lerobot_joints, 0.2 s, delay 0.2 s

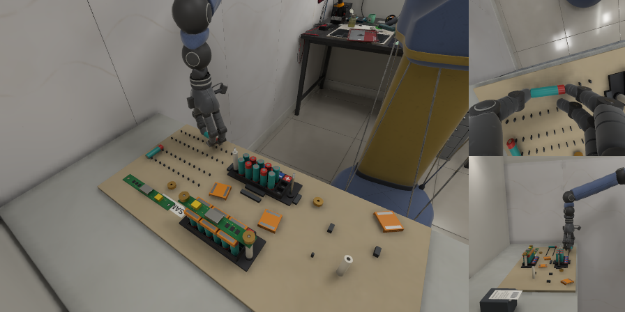R joints 107 76 -125 94 -71 2 45, 640 -701 51, 1 0 -100, 46 89 1, 53, tips 0 -39 177, 15 42 178, -15 30 177. Torso joints 711. Base. Camera 1147 -312 529, -64 -37 -67, -46 88 -5
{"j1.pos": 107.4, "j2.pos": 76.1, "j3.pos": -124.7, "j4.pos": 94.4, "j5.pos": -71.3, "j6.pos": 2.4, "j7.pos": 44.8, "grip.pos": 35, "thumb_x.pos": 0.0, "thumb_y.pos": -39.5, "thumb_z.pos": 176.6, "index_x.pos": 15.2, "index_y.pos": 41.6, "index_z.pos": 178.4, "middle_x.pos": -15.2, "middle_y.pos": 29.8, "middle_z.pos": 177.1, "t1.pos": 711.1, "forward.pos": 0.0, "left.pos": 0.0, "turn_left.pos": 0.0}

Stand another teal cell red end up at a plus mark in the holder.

{"j1.pos": 109.1, "j2.pos": 75.1, "j3.pos": -127.1, "j4.pos": 96.5, "j5.pos": -71.0, "j6.pos": 2.8, "j7.pos": 29.8, "grip.pos": 25, "thumb_x.pos": 0.0, "thumb_y.pos": -30.8, "thumb_z.pos": 175.2, "index_x.pos": 15.2, "index_y.pos": 28.5, "index_z.pos": 176.3, "middle_x.pos": -15.2, "middle_y.pos": 29.7, "middle_z.pos": 177.2, "t1.pos": 710.7, "forward.pos": 0.0, "left.pos": 0.0, "turn_left.pos": 0.0}
